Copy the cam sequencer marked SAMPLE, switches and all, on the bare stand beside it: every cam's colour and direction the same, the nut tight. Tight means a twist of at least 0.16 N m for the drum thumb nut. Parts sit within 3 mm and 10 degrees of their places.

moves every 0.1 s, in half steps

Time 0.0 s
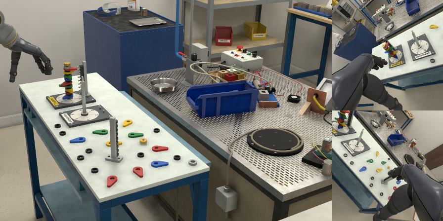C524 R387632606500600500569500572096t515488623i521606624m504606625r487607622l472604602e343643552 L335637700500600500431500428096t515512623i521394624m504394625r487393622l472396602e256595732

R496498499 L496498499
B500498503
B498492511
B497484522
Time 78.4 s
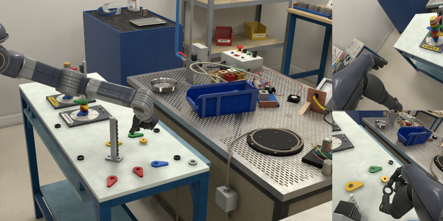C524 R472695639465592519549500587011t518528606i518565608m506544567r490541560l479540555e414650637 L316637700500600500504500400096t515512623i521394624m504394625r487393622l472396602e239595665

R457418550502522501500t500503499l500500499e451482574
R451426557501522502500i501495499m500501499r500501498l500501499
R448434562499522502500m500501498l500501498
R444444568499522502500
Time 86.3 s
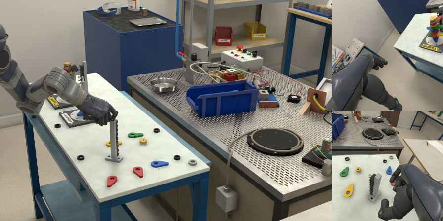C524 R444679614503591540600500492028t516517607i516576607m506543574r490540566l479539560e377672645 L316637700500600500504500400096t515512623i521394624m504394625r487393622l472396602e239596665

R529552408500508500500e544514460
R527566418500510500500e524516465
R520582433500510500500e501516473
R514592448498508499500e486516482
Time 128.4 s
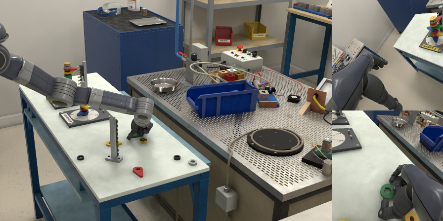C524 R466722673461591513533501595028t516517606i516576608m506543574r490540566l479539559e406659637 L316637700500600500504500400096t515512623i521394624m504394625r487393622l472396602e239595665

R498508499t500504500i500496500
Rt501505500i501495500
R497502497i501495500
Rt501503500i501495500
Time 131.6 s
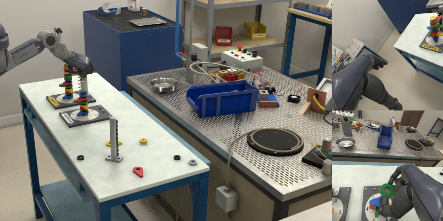C524 R411672718498591540600500505020t517523607i517569608m506545563r490543556l478542551e325654652 L316637700500600500504500400096t515512623i521394624m504394625r487393622l472396602e239595665

Rm500499503r500499502l501499502
hold
hold
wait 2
R499500496
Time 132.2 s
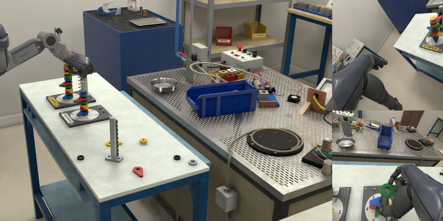C524 R411672718498592540600500505019t517523607i517570608m506544565r490542558l479541553e325654652 L316637700500600500504500400096t515512623i521394624m504394625r487393622l472396602e239595665

hold
hold
hold
R501508496
R504520495502498501500
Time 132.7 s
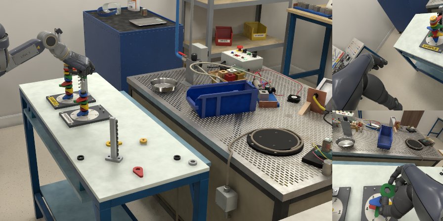C524 R411673717498592540600500505019t517523607i517570608m506544565r490542558l479541553e325654652 L316637700500600500504500400096t515512623i521394624m504394625r487393622l472396602e239595665

R501524496
R499522498500498500500
R499520498
R499520498e499504498
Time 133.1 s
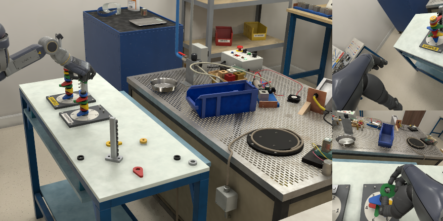C524 R411679717497591540600500506019t517523607i517570608m506544565r490542558l479541553e326657650 L316637700500600500504500400096t515512623i521394624m504394625r487393622l472396602e239595665

R499520498
R501522498
R501530498
R501536498
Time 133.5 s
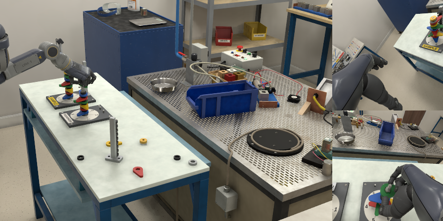C524 R411684717497591540600500506019t517523607i517569608m506544565r490542558l479541553e326659648 L316637700500600500504500400096t515512623i521394624m504394625r487393622l472396602e239595665

R501536498
R501532496
R501522498
R499512498
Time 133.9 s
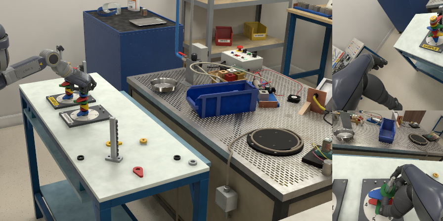C524 R411691717497591540600500506019t517523607i517569608m506544565r490542558l479541553e327663646 L316637700500600500504500400096t515512623i521394624m504394625r487393622l472396602e239595665

hold
R501500498
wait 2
Rt500501499i500498499
R501502498t500499500i500499500
R501500498t500498500i500501500
R499498496t500497500i500503500
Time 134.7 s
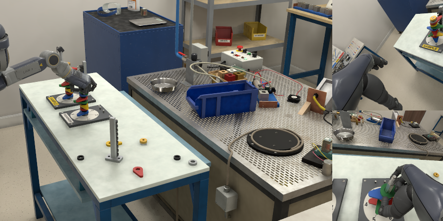C524 R411692717497591540600500506021t517521607i517570608m506544565r490542558l479541553e327663645 L316637700500600500504500400096t515512623i521394624m504394625r487393622l472396602e239595665

R502492484t499496500i500504500
R507488467t499495500i499507499m500500502r500500502l500500502
R519484447t499497500i499505500m500499505r500498503l500498503
R531484432500502500500t500499500m500500506r500497504l501498503e504506493
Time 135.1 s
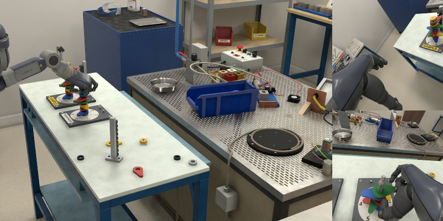C524 R413690711498591540600500506029t516517607i517576608m506544567r490542560l478540554e326664644 L316637700500600500504500400096t515512623i521394624m504394625r487393622l472396602e239595665

R548490422500510500500m500500506r500498504l501499503e510506501
R562498417500520500500m500500504l501499502e519508505
R572502418500528500500r500500502l500500502e526506511
R576504421500532500500m500500501r500500502l500500502e528500518
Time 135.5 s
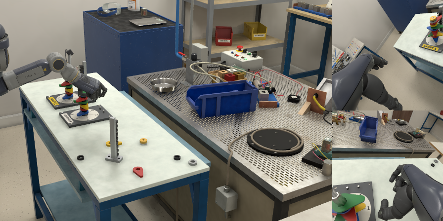C524 R426689694503591541600500493029t516517607i516577608m506544573r490539564l479538558e330666644 L316637700500600500504500400096t515512623i521394624m504394625r487393622l472396602e239595665

R576510426500532500500m500500501e533498522
R578512428500530500500t500505500i500495500r500501502
R579512431500530500500t500506500
R581516431500530500500i501495500l500500501
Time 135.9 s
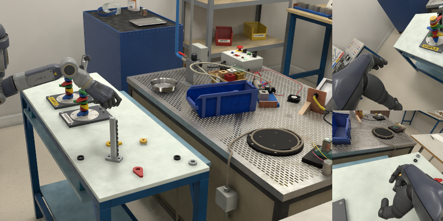C524 R444692678512591539595501470024t516520607i516574608m506544574r490540566l479539559e339666649 L316637700500600500504500400096t515512623i521394624m504394625r487393622l472396602e239595665

R581518433501530498500i501496500
R583518433501528498500
R582518435500528500500
R582518435500528500500t500498499i500499499
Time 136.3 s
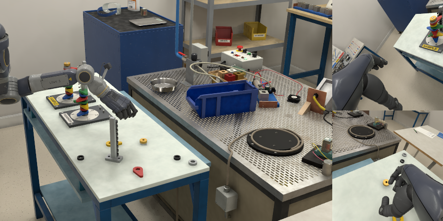C524 R463696664519591536587501450019t516523607i517570608m506544574r490540566l478539560e353665654 L316637700500600500504500400096t515512623i521394624m504394625r487393622l472396602e239595665

R582520437499530498500t500501499i500497499m500500498r500500498l501501499e572484518
R582522437499530498500t501499499i500499499m499500500r500500499l501500500
R583522440501530498500t500503499i500497499m500500499r500500499l500500499
R583522440501532498500t501501500i500502500m500500501r500500501l500500501
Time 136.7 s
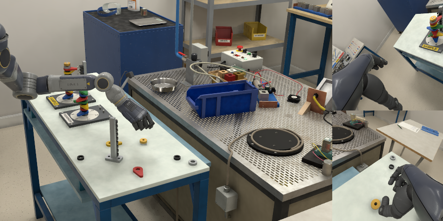C524 R482701650527591530573501432018t517523606i517568607m506544574r490540565l479539559e370662656 L316637700500600500504500400096t515512623i521394624m504394625r487393622l472396602e239595665

R582524442501534498500t500501501
R580526441500534500500
R575528446500536500500
R569528453501538498500
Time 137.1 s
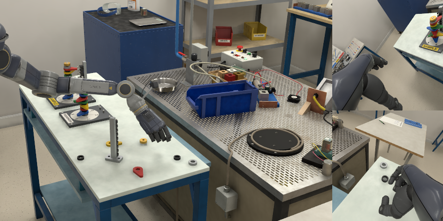C524 R500708638533592522553501415018t517524607i517570607m506544574r490540566l479539560e390658652 L316637700500600500504500400096t515512623i521394624m504394625r487393622l472396602e239595665

R554524463501536498500l500500499
R539522471499530498500
R526520480499524498500
R514518485500518500500
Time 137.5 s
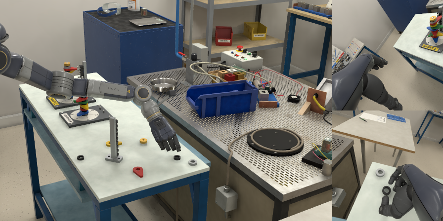C524 R511714631538591513532500405018t517524607i517570607m506544574r490540566l478539559e404655644 L316637700500600500504500400096t515512623i521394624m504394625r487393622l472396602e239595665

R506508493
hold
hold
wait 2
R499500498
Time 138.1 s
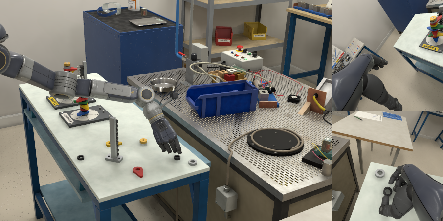C524 R512715630539591512529500404018t517524607i517570607m506544574r490540566l478539559e406655642 L316637700500600500504500400096t515512623i521394624m504394625r487393622l472396602e239595665

R498508491
R498524483
R498532483
R497528489
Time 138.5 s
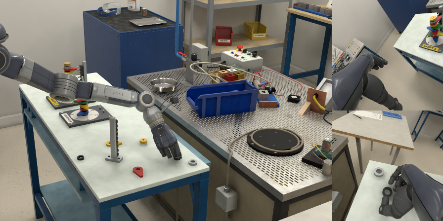C524 R512720628539592512529500404018t517524607i517570607m506544574r490540566l478539559e407656640 L316637700500600500504500400096t515512623i521394624m504394625r487393622l472396602e239595665

R498518493
R499512498
R498506499t501505500i500496501
R497502497
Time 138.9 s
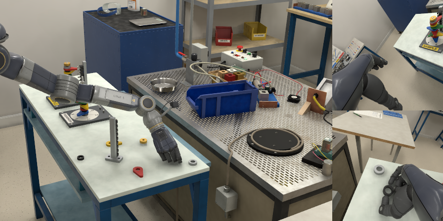C524 R512723628539591512529500404017t517524606i517569607m506544574r490540566l478539559e408657638 L316637700500600500504500400096t515512623i521394624m504394625r487393622l472396602e239595665

Ri500495500
Ri501495500
Rt499498500i500499500
Rt499500499i500498499m500500499r500500499
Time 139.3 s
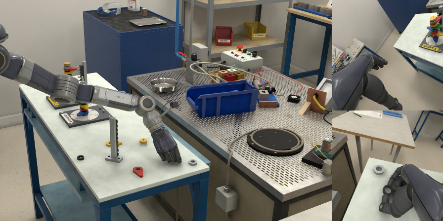C524 R512723628539591512529500404012t518527607i518565608m506544574r490540566l478539559e408657638 L316637700500600500504500400096t515512623i521394624m504394625r487393622l472396602e239595665

Rt499502498i500498498m500500497r500500497l501500497
R496496501
R494484500t500503499i501496499m500500497r500500497
R488466507t500501501i500497500m500500497r500500497l500500498e482492526
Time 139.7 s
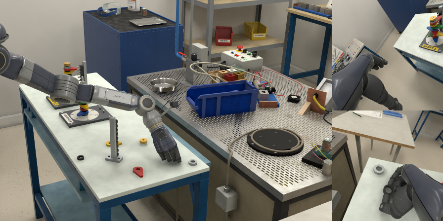C524 R512722628539592512529500404011t517528605i518565607m506544571r490540563l479539557e407657639 L316637700500600500504500400096t515512623i521394624m504394625r487393622l472396602e239595665

R476450518500496500500m500500497l500501498e466492542
R460442531500492500500m500500497r500501498e446498552
R447438543500490500500t500501499e434502552
R438440553500488500500e426502550
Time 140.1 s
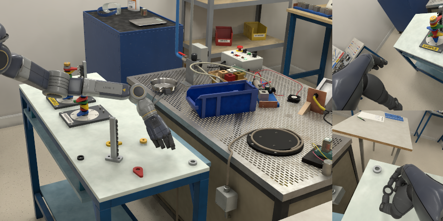C524 R504710635538591514534500406011t518528607i517565608m506544568r490541561l479540555e396656649 L316637700500600500504500400096t515512623i521394624m504394625r487393622l472396602e239595665

R433446556500488500500e426500544
R431450556500490500500e428498536
R430452558500490500500r500501499e429498530
R430456560500492500500t501503499i501495498l500500499e431498525
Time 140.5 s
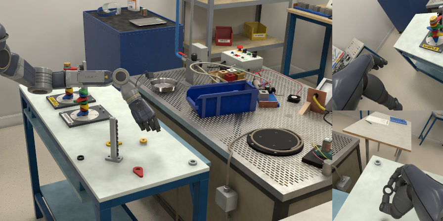C524 R489699648537591517542500409011t518528606i517565608m506544567r490541560l479540555e380657658 L316637700500600500504500400096t515512623i521394624m504394625r487393622l472396602e239595665

R429458561500492500500m500501499r500501498e435496519
R429458563500490500500m500501498l500501498e436494515
R427462563500490500500r500501498e439494512
R427464561499492502500m500500498
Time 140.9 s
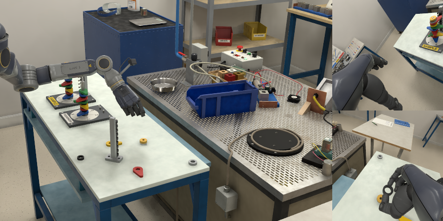C524 R473691662536591520548500412011t519528606i518564608m506545566r490542558l478541553e365656661 L316637700500600500504500400096t515512623i521394624m504394625r487393622l472396602e239595665

R427464561499492502500
R427466563500492500500
R426466565500492500500
R426468565500492500500e449486503
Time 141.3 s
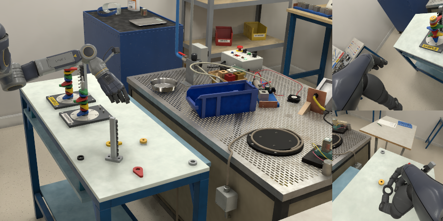C524 R457684676535591521553500415011t519528606i518564608m506544564r490543558l478541552e352655662 L316637700500600500504500400096t515512623i521394624m504394625r487393622l472396602e239595665

R425470562500492500500e451484503
R425472562500492500500t499503499e454484500
R424472564502490501500t499501499i500497499m500500501r500499501
R424474564499490502500m500500502l501499501
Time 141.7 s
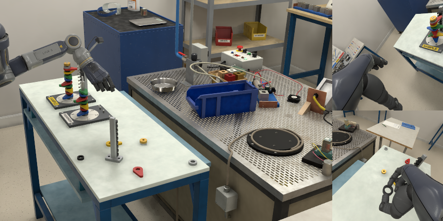C524 R441677691533591524558500419011t518528607i518564608m506544565r490542558l478541553e342651661 L316637700500600500504500400096t515512623i521394624m504394625r487393622l472396602e239595665

R426476565499490502500t499502499m500500503r500499502l501499502
R426478565500488500500
R424480564500488500500
R427484563502488501500e473478501
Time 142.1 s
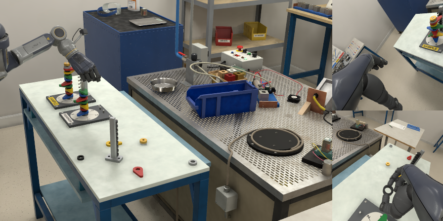C524 R424673705531591526565500424011t518528607i517565608m506544567r490541560l479540554e335649661 L316637700500600500504500400096t515512623i521394624m504394625r487393622l472396602e239595665

R433488556502486501500e475480501
R446496545500486500500
R460504533500490500500
R476508518500494500500
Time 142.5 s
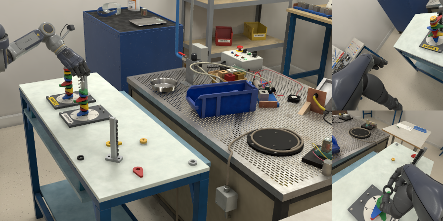C524 R412672716529591529571500430011t517528607i517565608m506544567r490541560l479540554e331646660 L316637700500600500504500400096t515512623i521394624m504394625r487393622l472396602e239595665

R490504506501496502500
hold
hold
hold
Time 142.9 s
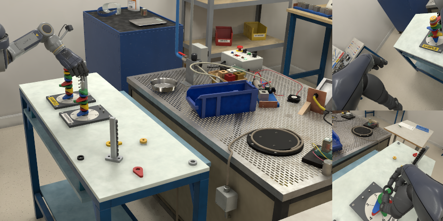C524 R411673717527591530573501431011t517528607i517565608m506544567r490541560l479540554e330646660 L316637700500600500504500400096t515512623i521394624m504394625r487393622l472396602e239595665

R502508499
R503518497
R503524497
R501524498
